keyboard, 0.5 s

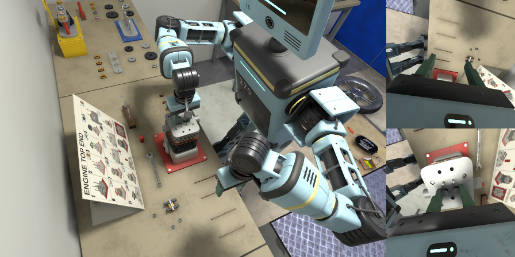R 16 697 547, 0 100 0, -91 0 -40, 40. L 166 644 260, 0 100 0, -91 0 -41, 70. Base. Camera 920, 7 81 59, 100 -8 0

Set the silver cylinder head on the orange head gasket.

R> f5 w1 x20
